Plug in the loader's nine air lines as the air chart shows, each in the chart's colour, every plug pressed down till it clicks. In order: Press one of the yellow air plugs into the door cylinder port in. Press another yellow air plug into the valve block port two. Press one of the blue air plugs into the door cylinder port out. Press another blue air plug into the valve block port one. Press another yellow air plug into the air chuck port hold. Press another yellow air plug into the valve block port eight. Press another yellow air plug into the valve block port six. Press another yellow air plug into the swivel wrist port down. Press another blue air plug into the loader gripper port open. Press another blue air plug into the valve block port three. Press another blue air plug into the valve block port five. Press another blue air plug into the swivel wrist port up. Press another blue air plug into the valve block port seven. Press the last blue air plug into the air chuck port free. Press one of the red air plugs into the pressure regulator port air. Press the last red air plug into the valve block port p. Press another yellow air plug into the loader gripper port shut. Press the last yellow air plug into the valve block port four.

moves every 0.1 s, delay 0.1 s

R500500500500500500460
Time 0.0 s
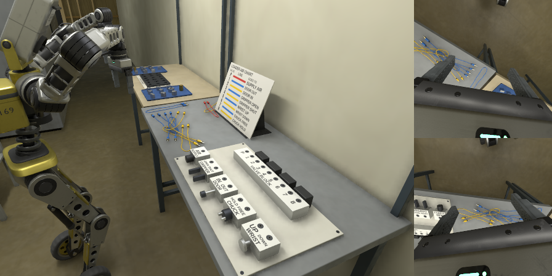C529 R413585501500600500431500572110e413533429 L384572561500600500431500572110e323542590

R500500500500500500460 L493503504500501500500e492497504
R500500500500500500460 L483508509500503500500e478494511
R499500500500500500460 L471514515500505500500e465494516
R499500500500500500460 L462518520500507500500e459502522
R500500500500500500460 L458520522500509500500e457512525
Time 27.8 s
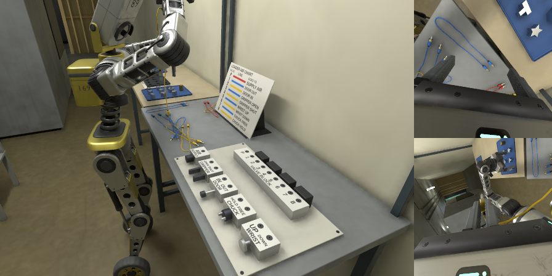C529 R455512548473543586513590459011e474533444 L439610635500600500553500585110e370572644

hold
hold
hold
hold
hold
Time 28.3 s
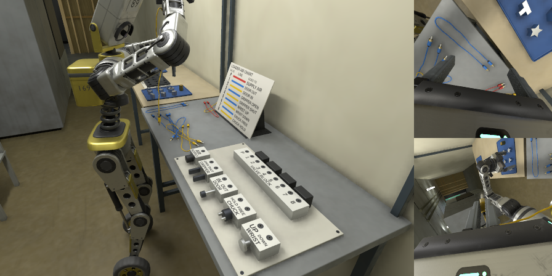C529 R455512548473543586513590459011e474533444 L439610635500600500553500585110e370572644

hold
hold
hold
hold
hold
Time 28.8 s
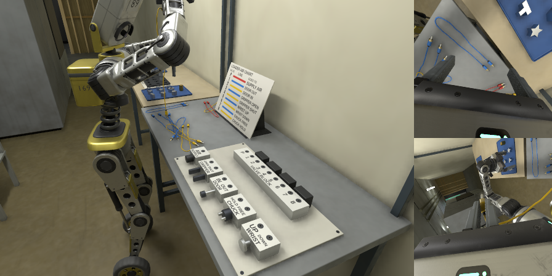C529 R455512548473543586513590459011e474533444 L439610635500600500553500585110e370572644

hold
hold
hold
hold
hold
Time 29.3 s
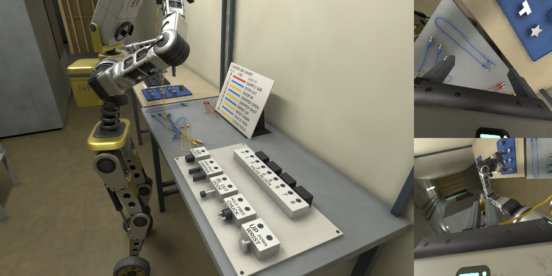C529 R455512548473543586513590459011e474533444 L439610635500600500553500585110e370572644

hold
hold
hold
hold
hold
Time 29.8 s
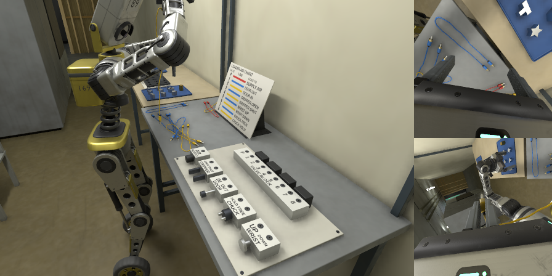C529 R455512548473543586513590459011e474533444 L439610635500600500553500585110e370572644

hold
hold
hold
hold
hold
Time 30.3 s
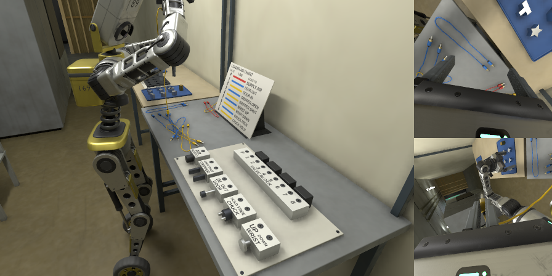C529 R455512548473543586513590459011e474533444 L439610635500600500553500585110e370572644

hold
hold
hold
hold
hold
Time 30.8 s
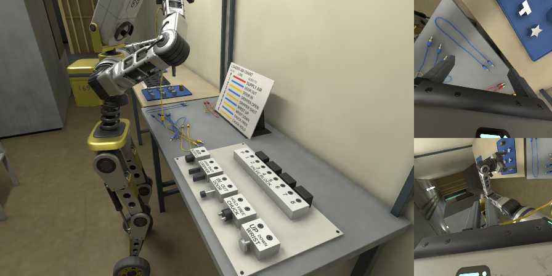C529 R455512548473543586513590459011e474533444 L439610635500600500553500585110e370572644

hold
hold
hold
hold
hold
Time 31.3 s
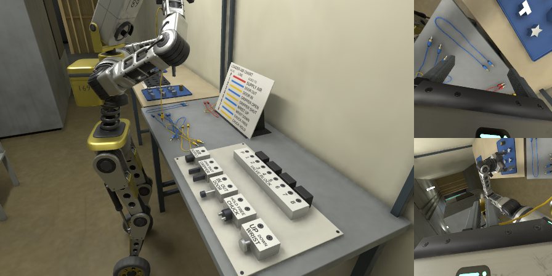C529 R455512548473543586513590459011e474533444 L439610635500600500553500585110e370572644

hold
hold
hold
hold
hold
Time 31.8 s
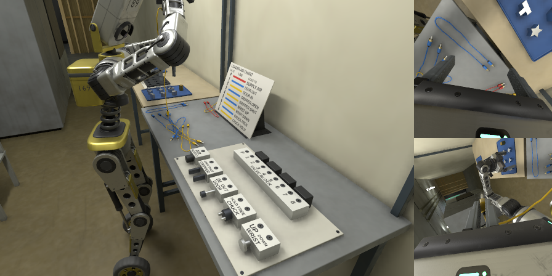C529 R455512548473543586513590459011e474533444 L439610635500600500553500585110e370572644

hold
hold
hold
hold
hold
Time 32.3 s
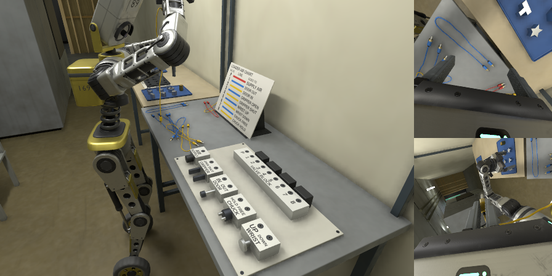C529 R455512548473543586513590459011e474533444 L439610635500600500553500585110e370572644

hold
hold
hold
hold
hold
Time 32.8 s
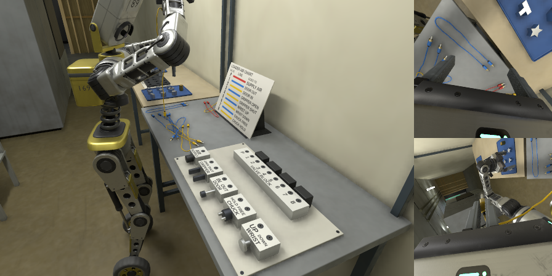C529 R455512548473543586513590459011e474533444 L439610635500600500553500585110e370572644

hold
hold
hold
hold
hold
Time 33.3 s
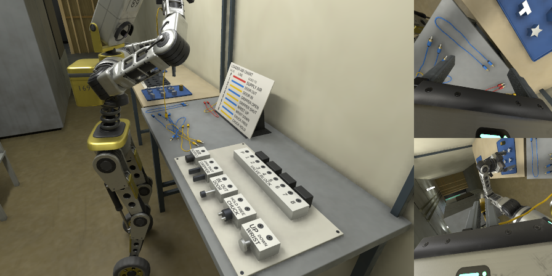C529 R455512548473543586513590459011e474533444 L439610635500600500553500585110e370572644

hold
hold
hold
hold
hold
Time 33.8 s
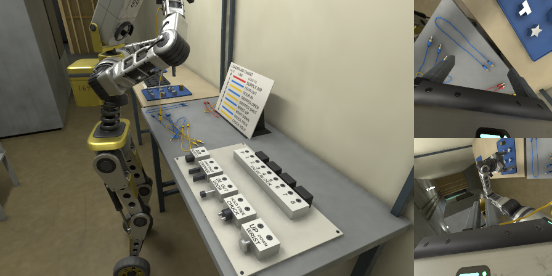C529 R455512548473543586513590459011e474533444 L439610635500600500553500585110e370572644

hold
hold
hold
hold
hold
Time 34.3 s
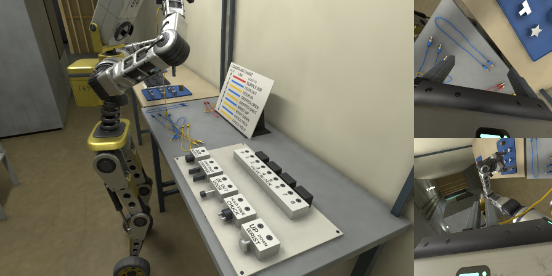C529 R455512548473543586513590459011e474533444 L439610635500600500553500585110e370572644

hold
hold
hold
hold
hold
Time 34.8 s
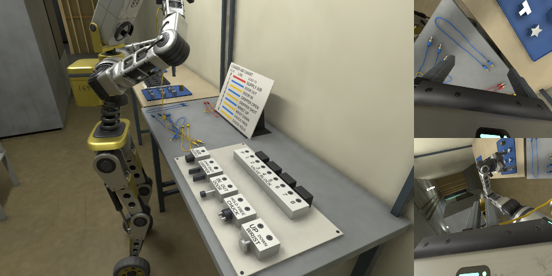C529 R455512548473543586513590459011e474533444 L439610635500600500553500585110e370572644

hold
hold
hold
hold
hold
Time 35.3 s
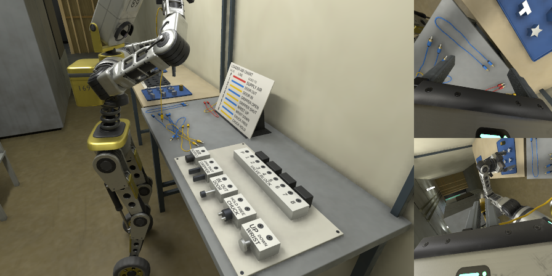C529 R455512548473543586513590459011e474533444 L439610635500600500553500585110e370572644

hold
hold
hold
hold
hold
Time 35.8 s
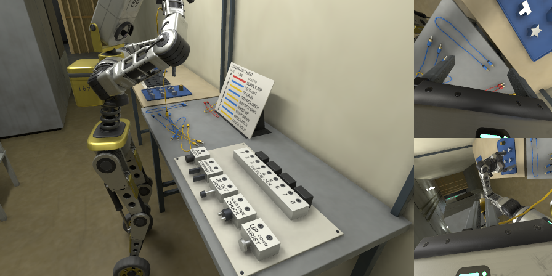C529 R455512548473543586513590459011e474533444 L439610635500600500553500585110e370572644

hold
hold
R513501495499501502500
R527502490497503504500
R540504486495505507500e501506495
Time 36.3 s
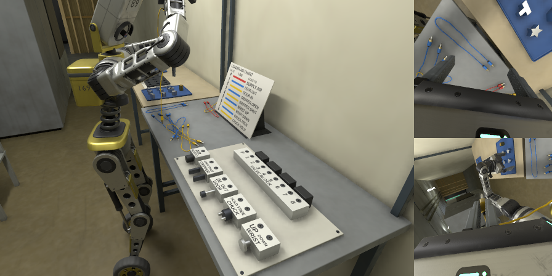C529 R459512546474543586510590458011e474534443 L439610635500600500553500585110e370572644

R547505484494506509500e500504495
R550505483494507509500
R551506482493508509500
R550508482493508509500
R549512483493508509500e502501504
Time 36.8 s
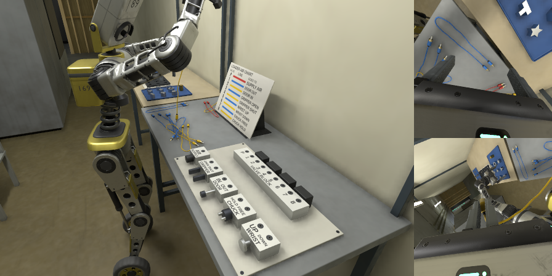C529 R485515537477549584490585448011e476537442 L439610635500600500553500585110e370572644

R546518484494508508500e502502503
R542525484494508508500e503506501
R534536486494508509500e504513495
R524544489494509509500
R512550492494509508500
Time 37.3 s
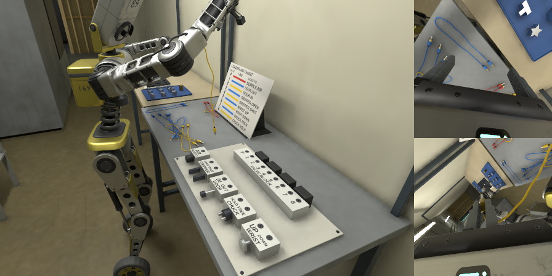C529 R507529528480555581468575442011e477541442 L439610635500600500553500585110e370572644

R503552495494509508500
R500553494494509509500e496521477
R500553492494508509500e494518478
R500552489494508508500e494518480
R500551486494509508500e492520479
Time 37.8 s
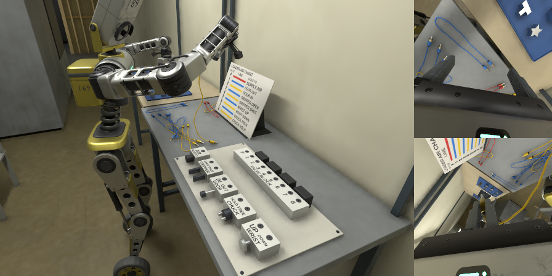C529 R509558524484561578447561442011e476553431 L439610635500600500553500585110e370572644

R500549480495509508500e490518478
R501546474495509508500e487514477
R503540466495510508500
R504535460494510508500
R504530456494509508500
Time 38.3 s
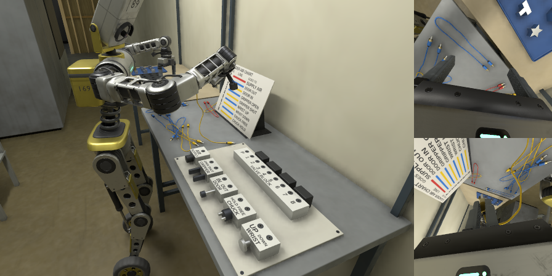C529 R510583510489566574428546448011e470562418 L439610635500600500553500585110e370573644

R504528454495509508500
R505526453495510507500
R505524452495510507500e478502482
R505522452495510507500
R506521452495511507500
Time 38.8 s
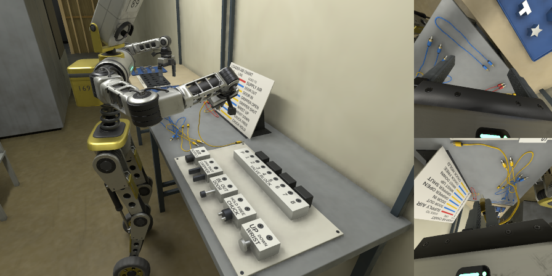C529 R512598484492571570414530459011e458566406 L439610635500600500553500585110e370572644

R506522451495511507500
R505521451496510507500
R505520451496510507500
R505521451496511507500
R504521451496511507500
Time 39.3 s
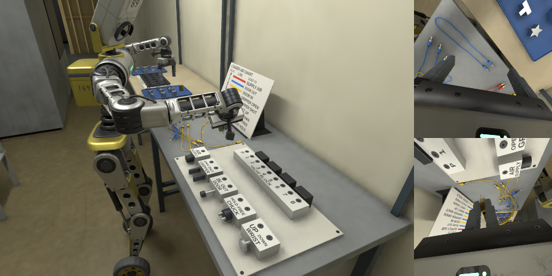C529 R515609457496576565404515476011e449569400 L439610635500600500553500585110e370572644

R504522451496511506500e492500495
R503522451496511506500e493498496
R501523453496511506500
R500525463496510505500
R500527475497507504500
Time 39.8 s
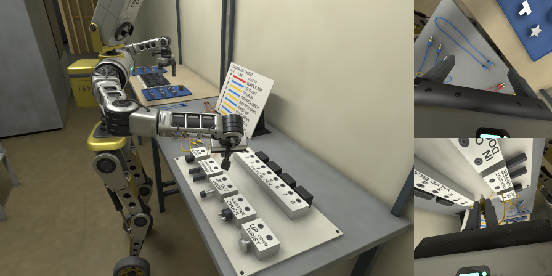C529 R517622431500580560400502496011e445569398 L439610635500600500553500585110e370572644

R500524487498504502500
R501519496
R500511500
hold
hold
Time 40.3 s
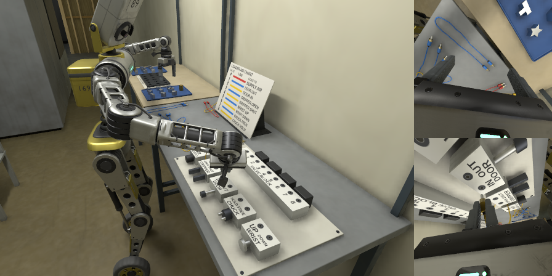C529 R517632426501581558400500502011e446572398 L439610635500600500553500585110e370572644

hold
R499507500
R498514499
R499515499
R500512499
R500507499
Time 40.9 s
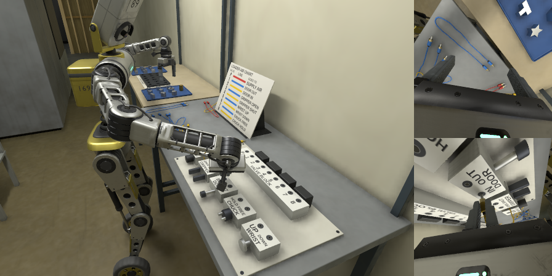C529 R516636426501581558400500501011e446573398 L439610635500600500553500585110e370572644

hold
hold
R500507500
R500511500
R500513499
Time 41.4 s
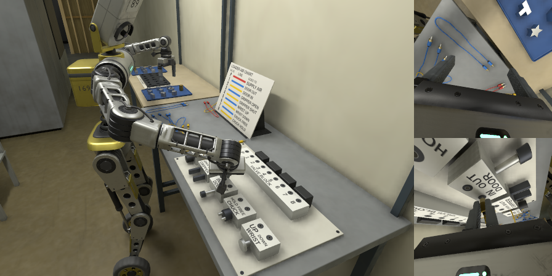C529 R516638426501581559400500502011e446574399 L439610635500600500553500585110e370572644

R500514499
R500512499
hold
hold
R500506499
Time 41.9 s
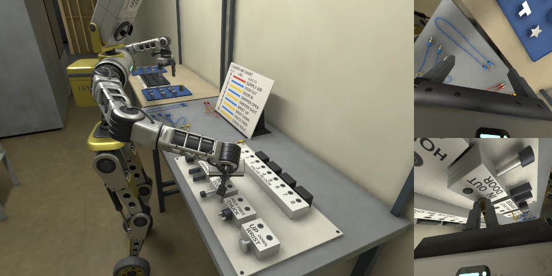C529 R516639426501580560400501502011e447575399 L439611635500600500553500585110e370572644

R500501499498501501515
R500500500
hold
hold
R500497498
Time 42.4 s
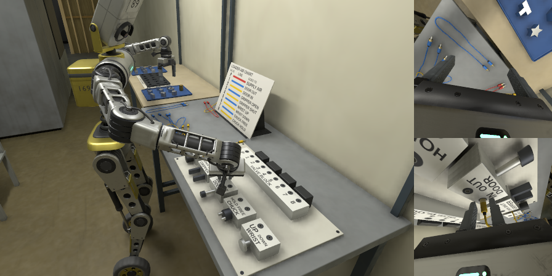C529 R516639426501581559400500502026e446574399 L439610635500600500553500585110e370572644

R500488493
R500477490500499499500
R503471498499495494500
R506472510499492489500
R507478518499490487500
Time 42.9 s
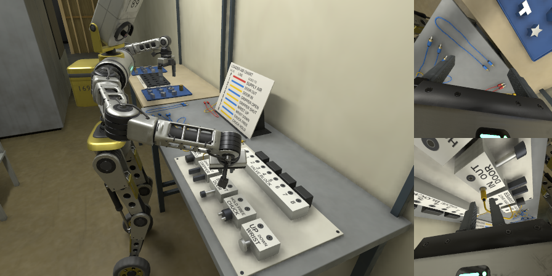C529 R517629424504581558400506497026e444572397 L439610635500600500553500585110e370572644

R507484521498489486503
R507489524497488485500
R507492525497488485496e498494498
R507495525497488486500e499495500
R508497526497489486500
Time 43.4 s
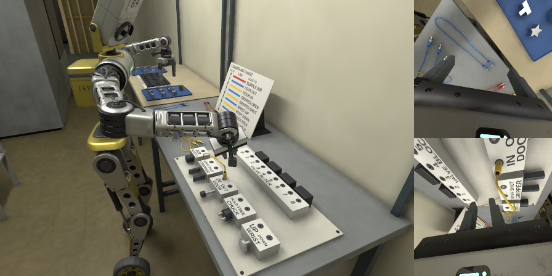C529 R521622437514582556408532475024e442570396 L439610635500600500553500585110e370572644

R507499526497489486500
R507500526496489485500
R507501526495489486500
R508501526495489486500
R508502526495488486500
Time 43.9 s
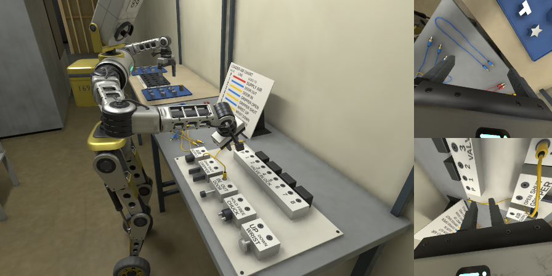C529 R525622451524581553428551454024e444570397 L439610635500600500553500585110e370572644

R507502525494488486500
R507502525494489486500
R507503526494489486500
R508504526493489486500
R508504525493489487500
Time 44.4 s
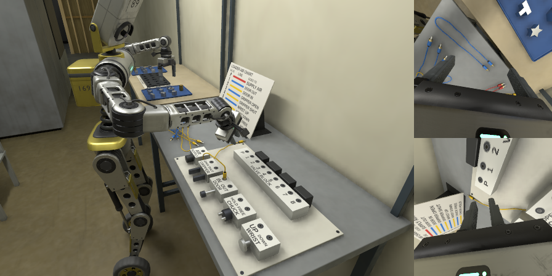C529 R529623465534580550455561434024e449571400 L439610635500600500553500585110e370572644

R507504525493490487500
R507504525492490487500e513500509
R507504526492489487500e515499511
R508504526492489487500
R507505525491490487500
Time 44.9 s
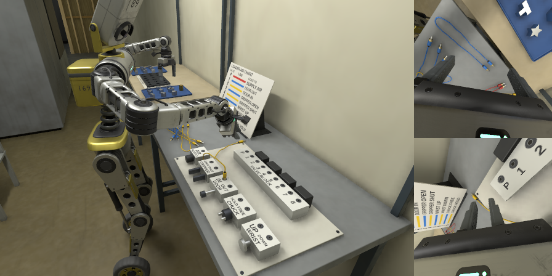C529 R533625479544577547486557419024e456572405 L439610635500600500553500585110e370572644

R507505525490490487500
R507506525490490488500
R507506525490490488500
R507507524490490488500
R507508524490490488500
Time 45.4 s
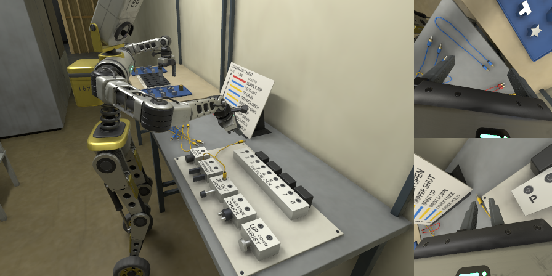C529 R537628493553574542515540410024e465574413 L439610635500600500553500585110e370572644

R507510524489491488500
R507511524489491488500
R507512523489491488500
R506514520489491489500
R504516516490492491500
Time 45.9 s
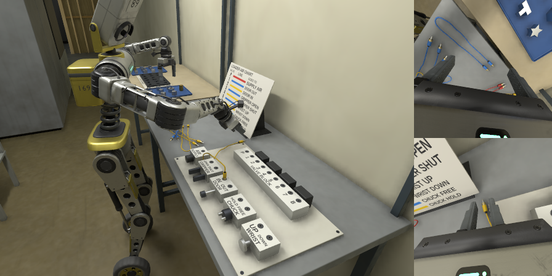C529 R541634506562569537538515409024e472578424 L439610635500600500553500585110e370572644

R503517511491493492500
R502518506494496495500
R501516503497498497500
R500510501
hold
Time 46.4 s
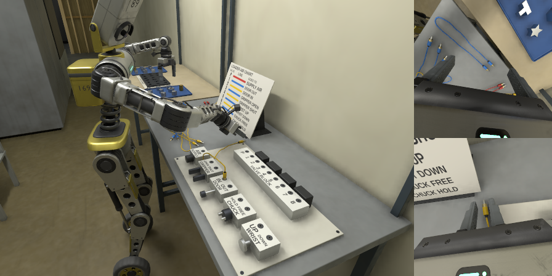C529 R543643511566567534547500412024e475583430 L439610635500600500553500585110e370572644

hold
R499500500
hold
R500507500500501500500
R501518501500502500500
R501523501
R500518500500501500500
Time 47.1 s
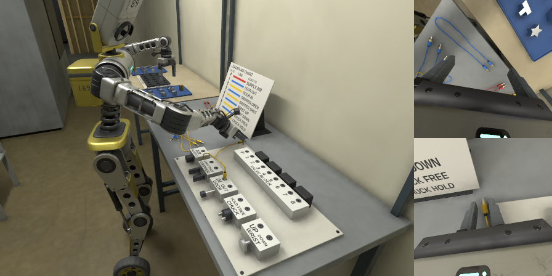C529 R543649511566567533545500411024e475586432 L439610635500600500553500585110e370572644

R500511500
hold
R500510500500500502476
hold
R499510501
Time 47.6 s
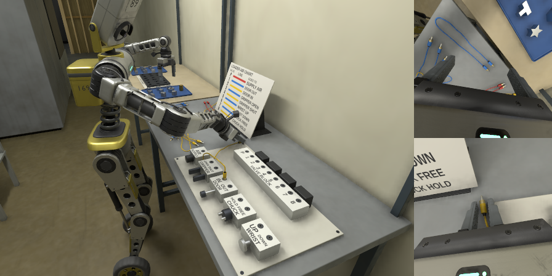C529 R543650510568566533544499410010e475589433 L439610635500600500553500585110e370572644

hold
R497506503
R498498503
R496484502
R494469497
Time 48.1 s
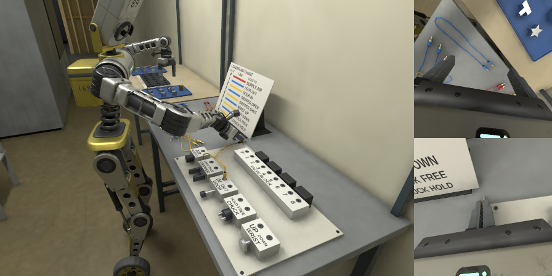C529 R543649511567566534545500411000e475588432 L439610635500600500553500585110e370572644

R495466497
R497483499
R500497500
hold
hold
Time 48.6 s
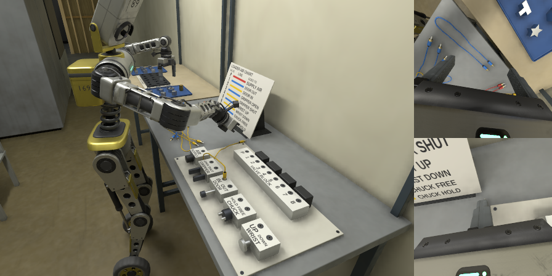C529 R541639510566567533545500410000e475582429 L439610635500600500553500585110e370572644

R499500500500500500524
hold
R500500500
hold
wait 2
R505514502500499500500
